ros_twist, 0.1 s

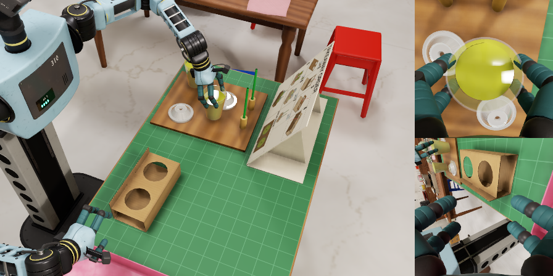R 436 -283 178, -1 82 -57, 2 -57 -82, 59, tips 19 -38 120, 19 38 120, -19 38 120, -19 -38 120. L 501 328 107, 33 4 -94, 11 -99 0, 68, tips 19 43 131, 19 -41 131, -19 -40 131, -19 42 131. Base. Camera 853 -655 1125, -23 60 -77, 93 38 2

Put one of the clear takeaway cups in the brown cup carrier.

right_twist: {linear: {x: 0.000, y: 0.000, z: 0.000}, angular: {x: 0.00, y: 0.00, z: 0.00}}
right_gripper: {position: 0.059}
right_thumb: {thumb_x: 0.000, thumb_y: 0.000, thumb_z: 0.000}
right_index: {index_x: 0.000, index_y: 0.000, index_z: 0.000}
right_middle: {middle_x: 0.000, middle_y: 0.000, middle_z: 0.000}
right_ring: {ring_x: 0.000, ring_y: 0.000, ring_z: 0.000}
left_twist: {linear: {x: 0.001, y: 0.001, z: 0.089}, angular: {x: 0.00, y: 0.00, z: 0.00}}
left_gripper: {position: 0.053}
left_thumb: {thumb_x: 0.000, thumb_y: 0.000, thumb_z: 0.000}
left_index: {index_x: 0.000, index_y: 0.000, index_z: 0.000}
left_middle: {middle_x: 0.000, middle_y: 0.000, middle_z: 0.000}
left_ring: {ring_x: 0.000, ring_y: 0.000, ring_z: 0.000}
cmd_vel: {linear: {x: 0.000, y: 0.000}, angular: {z: 0.00}}
